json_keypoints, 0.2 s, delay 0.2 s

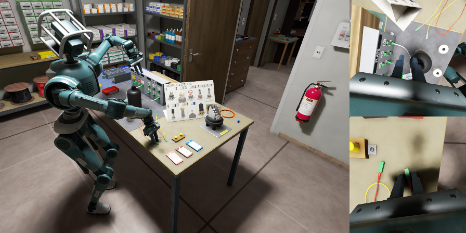R 518 -157 15, 27 -18 -94, -57 -82 -1, 20. L 394 263 331, 33 0 -94, -71 -66 -25, 20. Base. Camera 564 -1179 884, 6 83 -55, 100 -5 3
{"right": {"points": [485.0, -134.6, 128.8, 529.1, -140.2, 15.6, 506.1, -173.0, 15.3]}, "left": {"points": [354.1, 263.1, 443.9, 380.0, 249.6, 325.8, 408.5, 275.9, 335.8]}, "base": [0.0, 0.0, 0.000]}

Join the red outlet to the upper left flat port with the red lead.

{"right": {"points": [485.0, -134.6, 128.8, 523.3, -148.4, 15.5, 511.8, -164.8, 15.4]}, "base": [-0.1, 0.0, 0.000]}
